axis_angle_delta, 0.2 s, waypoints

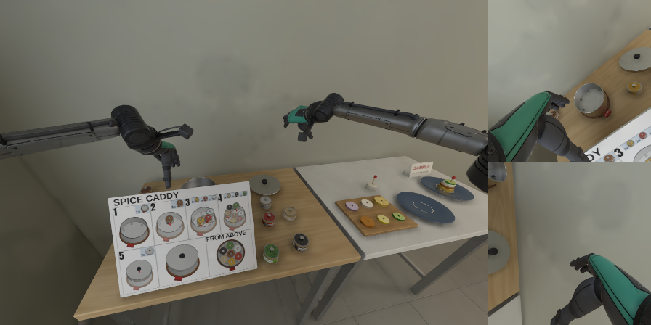R 708 -332 1221, 52 -44 -73, 77 61 18, 96, tips 15 -12 123, 21 106 124, 4 106 125, -13 107 122, -28 104 102. L 554 151 1158, 0 0 -100, -100 0 0, 96, tips 15 12 123, 21 -106 124, 4 -106 125, -13 -107 122, -28 -104 102. Base. Camera 98 -13 1462, 84 -13 -53, -15 -99 0

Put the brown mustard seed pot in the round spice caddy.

right position: -1.1 0.8 -1.8; rotation: 0.71 0.35 -0.60 19.7; thumb: 0.0 0.0 0.0; ring: 0.0 0.0 0.0; little: 0.0 0.0 0.0
left position: 0.0 0.0 0.0
